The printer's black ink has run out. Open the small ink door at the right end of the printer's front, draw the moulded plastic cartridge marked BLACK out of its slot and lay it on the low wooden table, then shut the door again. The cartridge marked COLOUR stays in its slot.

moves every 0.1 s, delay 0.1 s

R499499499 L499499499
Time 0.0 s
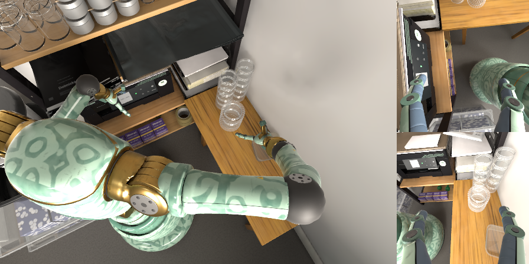C569 R542683324463562569589502546083t500451596i500549597e542606259 L430689352539591514529502404083t500550596i500451597e371678308

hold
hold
L499500500
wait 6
Re500503497
Re500507491
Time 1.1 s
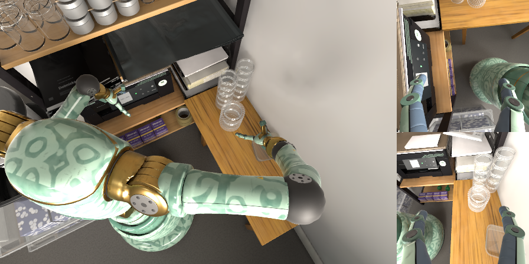C569 R542683324463562569589502546083t500451596i500549597e542606258 L430689352539591514529502404083t500550596i500451597e371678308

Re500510489
Re499510487
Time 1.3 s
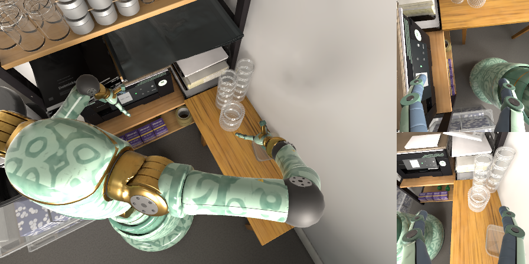C569 R542683324463562569589502546083t500450596i500549597e542608255 L430689352539591514529502404083t500550596i500451597e371678308

Re499510489
Re499511491
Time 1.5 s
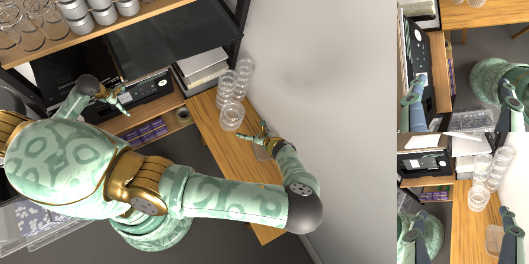C569 R542683324463562569589502546083t500450596i500549597e542611253 L430689352539591514529502404083t500550596i500451597e371678308

Re498509490
hold
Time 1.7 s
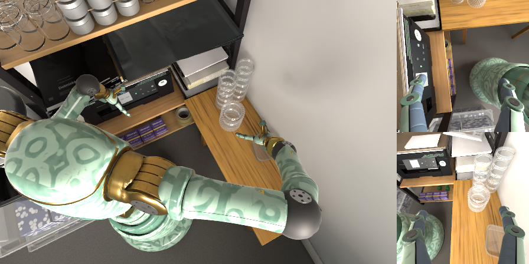C569 R542683324463562569589502546083t500450596i500549597e542613251 L430689352539591514529502404083t500550596i500451597e371678308

Re499506495 Le500500501
hold
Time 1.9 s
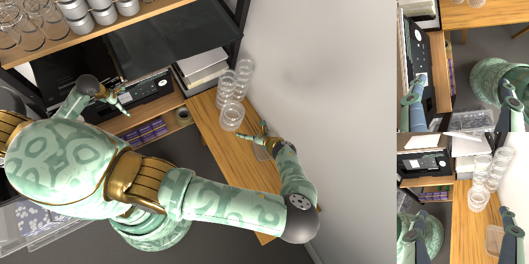C569 R542683324463563569589502546083t500450596i500549597e542614250 L430689352539591514529502404083t500550596i500451597e371678309

Re500507495
hold
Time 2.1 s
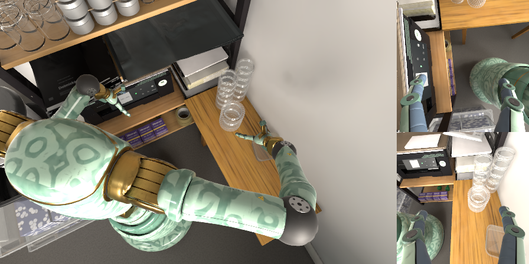C569 R542683324463563569589502546083t500450596i500549597e541615249 L430689352539591514529502404083t500550596i500451597e371677308

R497498501t500505500i500493500 L499499498
R493499504501502499500t500512496i500488496 L501498496
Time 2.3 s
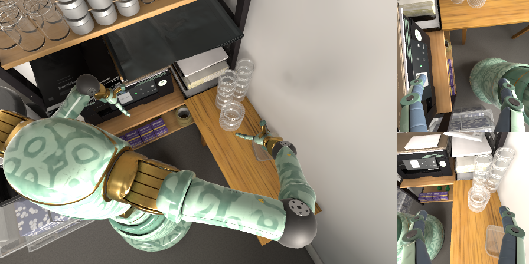C569 R542683324463562569589502546083t500451596i500549597e541615249 L430689352539591514529502404083t500550596i500451597e370677308

R486499509503505499500t500512495i500489495 L503497492
R475500516505508500500t500510492i500488490 L507494484
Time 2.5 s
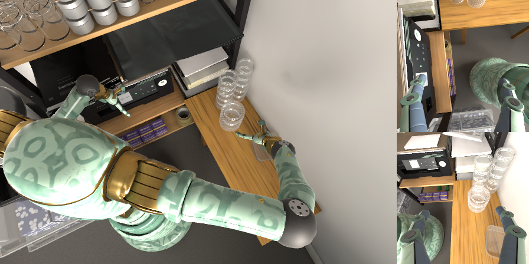C569 R540683326466561571590501543066t500461594i500538595e541616249 L431689350539591514529502404083t500550596i500451597e371677308

R465500523507510500500t500512490i500489490 L510493478500500499500
R460497527509509500500t500512492i500490492 L512498477502498497500
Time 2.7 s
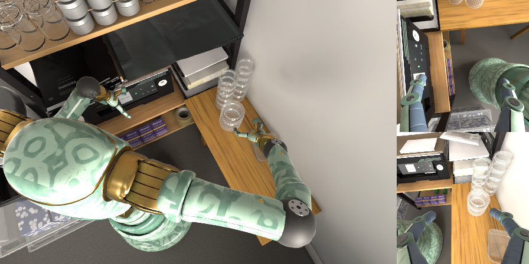C569 R535683330469559575593500538057t500465591i500533591e541619249 L432687347539591514529502404083t500550596i500451597e372678306

R458493527509507501500t500510495i500491496 L513503479504497494500
R458491526509505502500t500506499i500497499e498531508 L510507486505497491500
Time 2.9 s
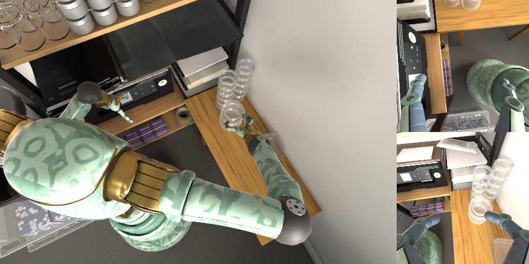C569 R526682336474553581595497532042t500473585i500526585e541624250 L435688342541590516531503405083t500550596i500451597e373679301

R458490525509503502500t500504500e495538507 L507510492505496489500
R458489523509501503500t500502500i500498500e493538510 L503510495505496489500
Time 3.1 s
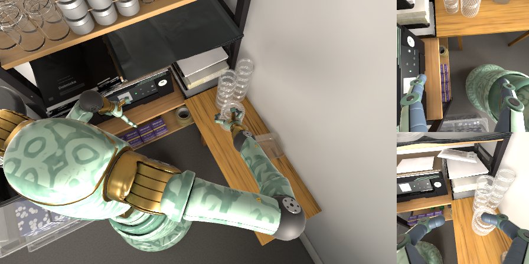C569 R515680344476546586596497528036t500477585i500524585e540632252 L438690340549584522535504406083t500550596i500451597e371680296

R459486523510499503500 L500508497505496489500
R459485524510497504500 L497507498505496488500
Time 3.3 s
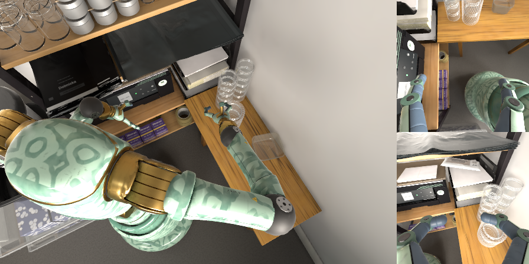C569 R508677348475541588596497528034t500478584i500523585e538640255 L438691339554581525537504407083t500550596i500451597e369679290

R458484523510496505500 L495506498504497488500
R459482522511495505500 L492504499504497488500
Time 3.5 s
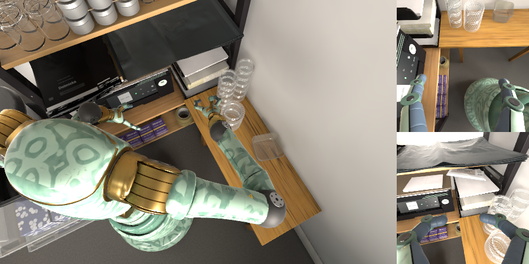C569 R499674353472533590595498530033t500478584i500522585e536647260 L438693339560574529540504408083t500550596i500451597e366677285

R460482521511494504500 L490502500504497488500
R461482520510493504500 L490500501503497489500
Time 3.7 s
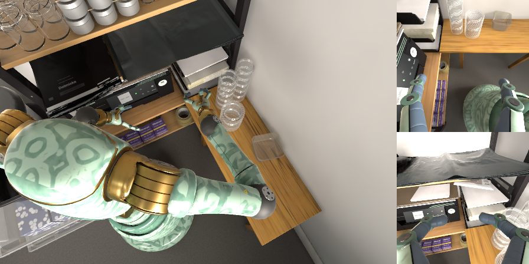C569 R490670358467524591594499534033t500478584i500522585e533654265 L436694339566568533542503409083t500550596i500451597e362675281

R465483518509493504500 L491499501502498491500
R474488513507495503500 L493499501502499493500
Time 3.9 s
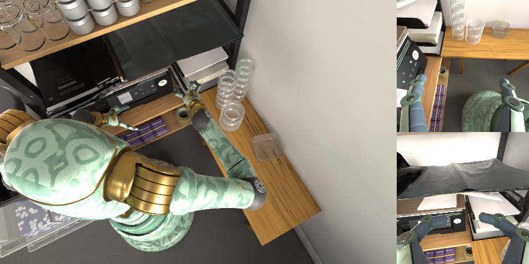C569 R482666363462517591592499539033t500478584i500522585e529658270 L434694339570562535544501410083t500550596i500451597e359673279

R484492508504497502500 L495500500
R492496503 L498500499500500498500
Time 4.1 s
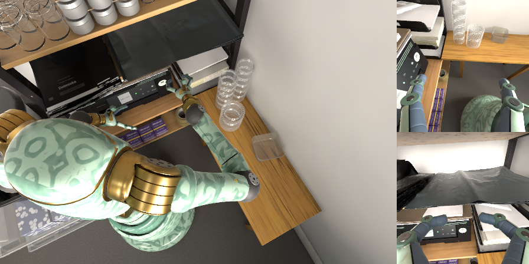C569 R477664365459512590591499542033t500478584i500522585e528660273 L433693340573558537545500411083t500550596i500451597e358671279

L499499499500500499500
hold
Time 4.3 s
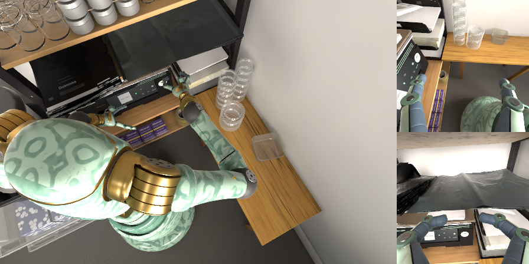C569 R476663366458511590591499542033t500478584i500522585e527660274 L433694340573558536545500411083t500550596i500451597e357671279

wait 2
R500499499
hold
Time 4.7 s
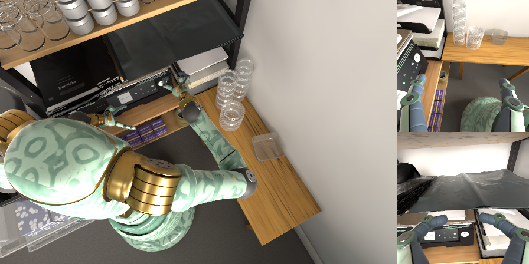C569 R476663366458511590591499542033t500478584i500522585e527660274 L433693340573558537545500411083t500550596i500451597e357671279

R500499498 L500499499
hold
hold
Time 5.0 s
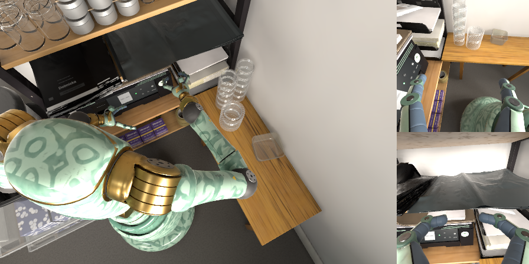C569 R476663366458511590591499542033t500478584i500522585e527660273 L433693340573558537545500411083t500550596i500451597e358671279

hold
R499500500 L500501499
R499504500e499506500 L500504499e500504500
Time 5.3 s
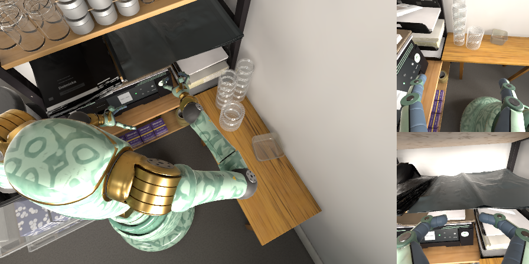C569 R476663366458511590591499542033t500478584i500522585e527660274 L433694340573558537545500411083t500550596i500451597e358671279

R500509499e498513499 L499509499e500509500
R500513499e497519498 L499513499e500514500
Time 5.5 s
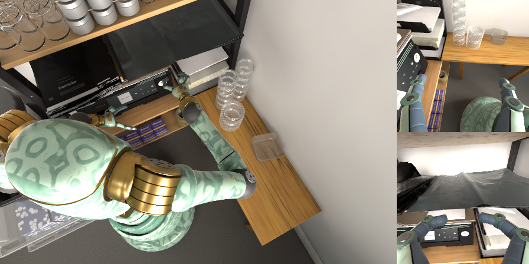C569 R476666366458511590591499542033t500478584i500522585e527663273 L433696339573558537545500411083t500550596i500451597e358673278

R499516499e497523499 L500516499e501517501
R499520499e497525499 L500520499e501519501
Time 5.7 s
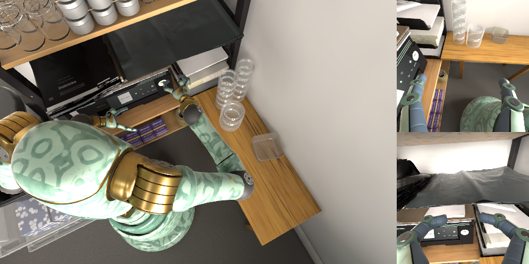C569 R476670366458511590591499542033t500478584i500522585e526668273 L433699339573558537545500411083t500550596i500451597e358676278

R500524499e496527498 L500524499500500500500e501520500
R500524499e496527498 L499525499e501520500
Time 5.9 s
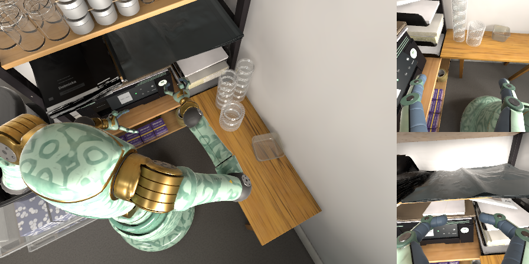C569 R476675366458511590591499542033t500478584i500522585e525674272 L433705339573558537545500411083t500550596i500451597e358681278

R500523499e497526499 L499523499e501520500
R499522500e497526500 L500522500e501520501
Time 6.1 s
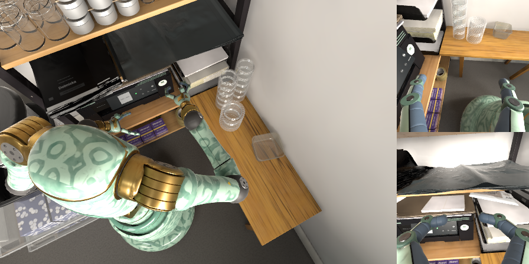C569 R476682366458511590591499542033t500478584i500522585e524680272 L433712339573558537545500411083t500550596i500451597e358685278

R499519500500500501500e498524500 L500519500e501520501
R499519499e499523500 L499519499e500519501
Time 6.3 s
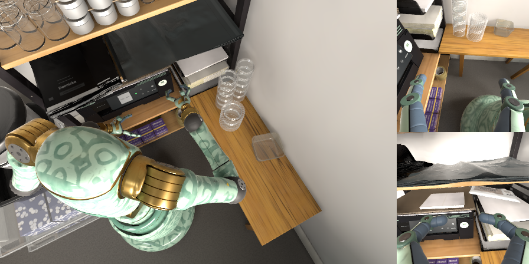C569 R476686366458511590591500542033t500478584i500522585e524685272 L433716339573558537545500411083t500550596i500451597e358689278

R500520499e499524500 L499520499e500519501
R500521499e498525500 L500521499e501520501
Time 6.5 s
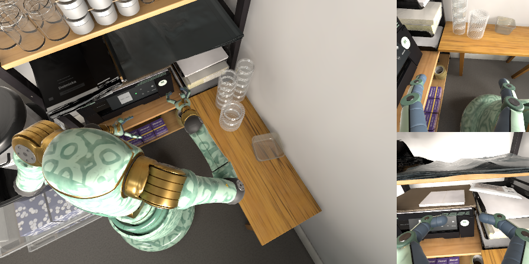C569 R476690366458511590591500542033t500478584i500522585e524690272 L433720339573558536545500411083t500550596i500451597e358694278

R500521499e498525500 L500521499e501520501
R500520499e499524500 L500520499499500500500e501520501
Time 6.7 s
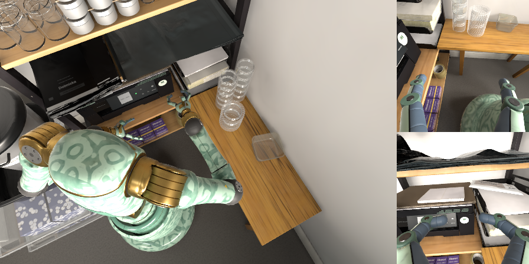C569 R476695366458511590591500542033t500478584i500522585e523696271 L433724339573558536545500411083t500550596i500451597e358698278

R499520499e498524500 L499520500e501519501
R499519499e498523500 L500520500500500500500e500518501
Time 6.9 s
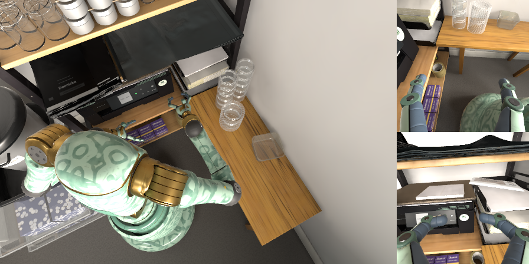C569 R476699366458511590591500542033t500478584i500522585e523701271 L433729339573558536545499411083t500550596i500451597e358702278

R500518500e499522501 L500519499e500518501
R500520500e498523501 L500519499e500518500
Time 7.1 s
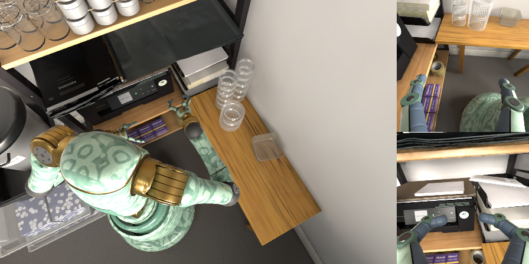C569 R476705366458511590591500542033t500478584i500522585e523706271 L433734339573558536545499411083t500550596i500451597e358706278

R499519499e498523500 L499519499e500518500
R500519499e498523500 L499520499e500518500
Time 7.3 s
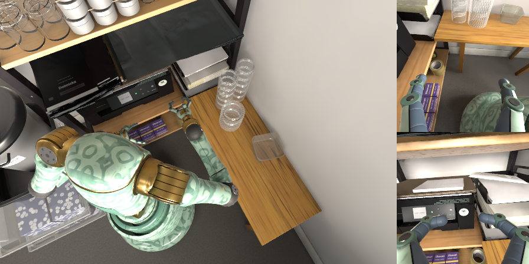C569 R476709366458511590591500542033t500478584i500522585e522711271 L433739339573558536545499411083t500550596i500451597e358710278

R500520499e498523500 L500520499e500518501
R499518499e498523500 L500518500e501518501
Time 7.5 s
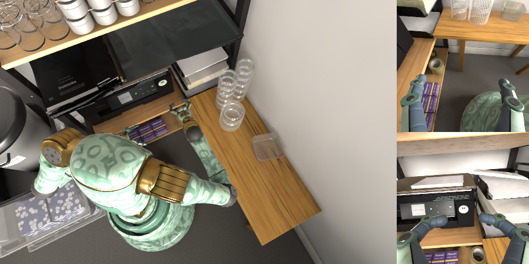C569 R476714366458511590591500542033t500478584i500522585e522716271 L433743339573558536545499411083t500550596i500451597e358714278

R499517499e498523501 L500518500e501518501
R500519499e498523500 L500519499e500518500
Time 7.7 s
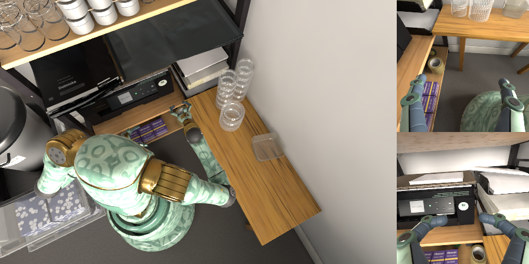C569 R476716366458511590591500542033t500478584i500522585e521721271 L433746339573558536545499411083t500550596i500451597e358718278

R500520500e498524500 L500520499e500518500
R500519500e497524500 L499520500e500518501
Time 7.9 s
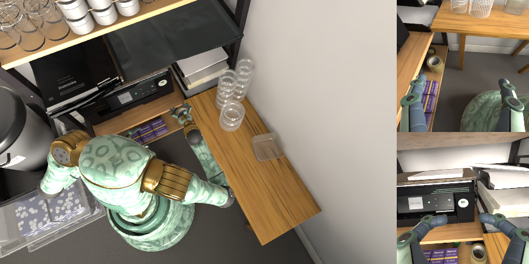C569 R476721366458511590591500542033t500478584i500522585e521727271 L433751339573558536545499411083t500550596i500451597e358721278

R500519499e497524500 L499520500e500517501
R499519499e497524499 L500519499e500517501
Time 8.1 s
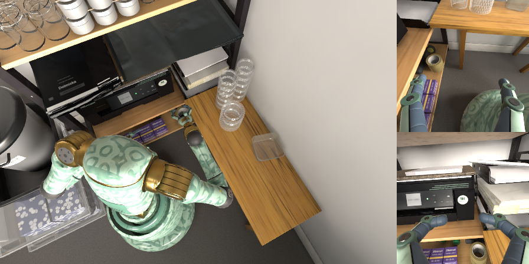C569 R476726366458511590591500542033t500478584i500522585e520732271 L433755339573558536545499411083t500550596i500451597e358725278

R499517499e496524500 L500517499e501517500
R500513499e497524501 L500514500501500500500e501517500
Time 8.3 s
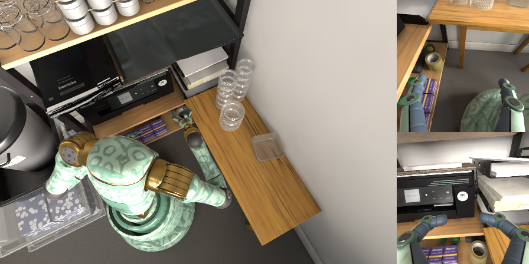C569 R476730366458511590591500542033t500478584i500522585e519737270 L433759339573558536545499411083t500550596i500451597e358729278

R500508499e497519501 L500509500e501513500
R500504499501500499500e496511500 L500505500e501507500
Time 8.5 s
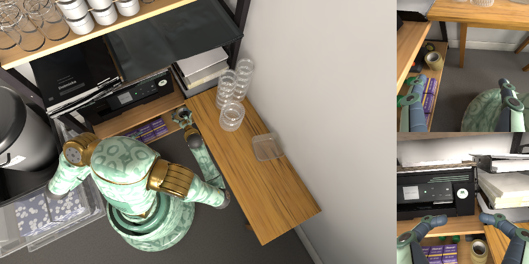C569 R476732366458511590591500542033t500478584i500522585e518742271 L433762339573558537545500411083t500550596i500451597e358732278

Re497504500 Le501502500
R499500500
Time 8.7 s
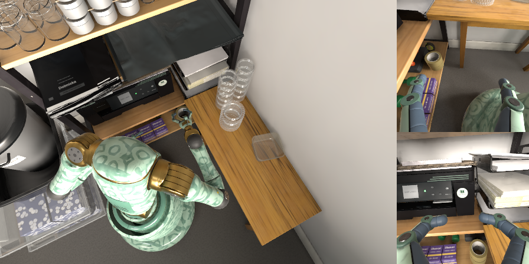C569 R476732365458511590591499542033t500478584i500522585e518743270 L433762339573558537545500411083t500550596i500451597e358732278

hold
hold
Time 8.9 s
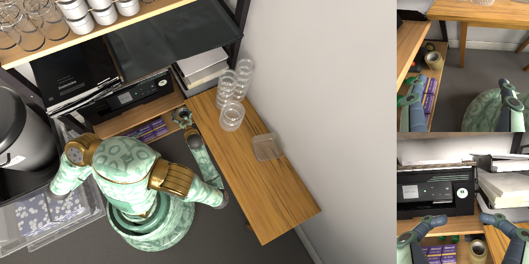C569 R476732366458511590591499542033t500478584i500522585e517743271 L433762340573558537545500411083t500550596i500451597e358732278

R500500499
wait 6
R498501506500499500500i500497499
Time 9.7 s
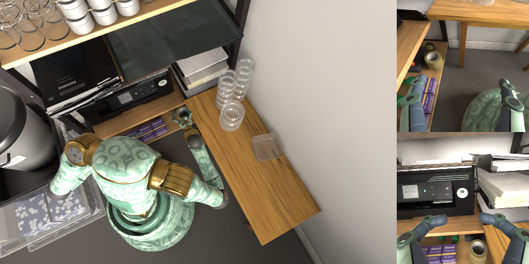C569 R476732366458511590591499542033t500478584i500522585e518743270 L433762339573558537545500411083t500550596i500451597e358732278

R495502515501498501500t500503499i500492497
R491503528502496501500t500500499i500497499
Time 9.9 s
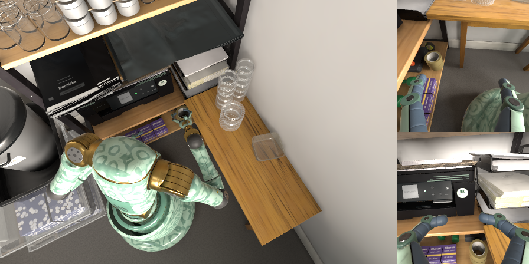C569 R475732368457510590590499543032t500478584i500521585e518743274 L433762339573558537545500411083t500550596i500451597e358732278

R488505539502494501500t500499500i500502500
R487506546502493502500
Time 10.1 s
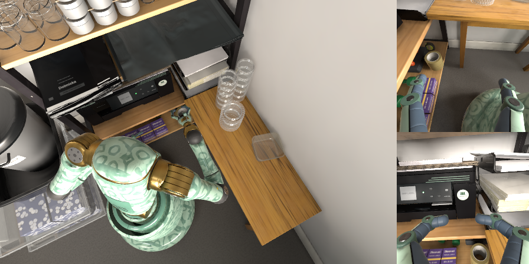C569 R472734377453508588588500548028t500479584i500518584e518743283 L433762340573558537545500411083t500550596i500451597e358732278

R486507548502493502500
R485507548502493502500i500502501
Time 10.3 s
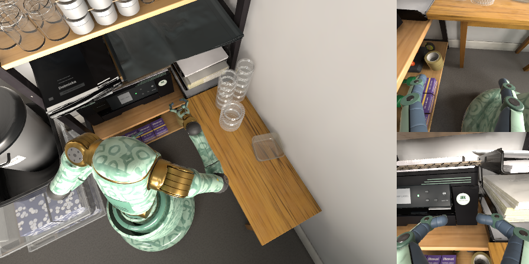C569 R470735385449506586586500551032t500478584i500520584e519740295 L433762340573558537545500411083t500550596i500451597e358732278

R484507548502493502500
R485507548502493502500
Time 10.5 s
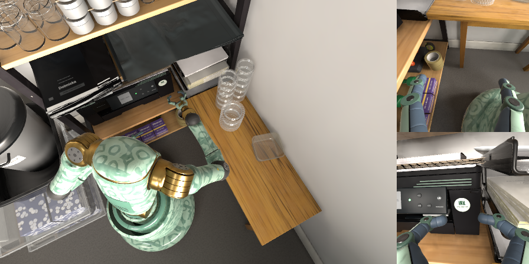C569 R466737396444504583583501556033t500478584i500521584e521733308 L433762340573558537545500411083t500550596i500451597e358732278

R488507546502494501500
R493504538502496500500
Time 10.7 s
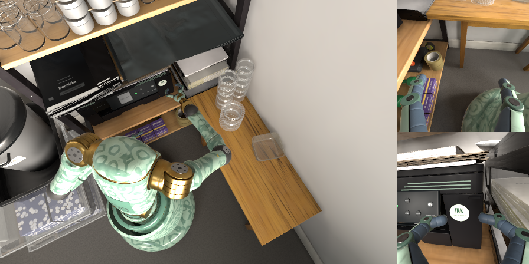C569 R463739409439502579579501561033t500478584i500522585e520720323 L433762340573558537545500411083t500550596i500451597e358732278

R493502528502496500500
R494501518
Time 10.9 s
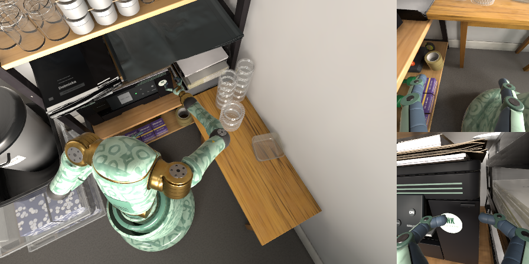C569 R461739416437500578578500563033t500478584i500522585e515715330 L433762340573558537545500411083t500550596i500451597e358732278

R495500511
R496500507
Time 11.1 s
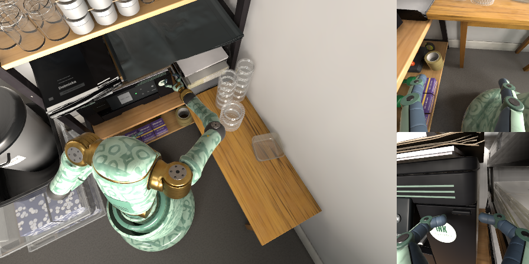C569 R460739418436500577577500564033t500478584i500522585e512713333 L433762340573558537545500411083t500550596i500451597e358732278

R496499506
hold
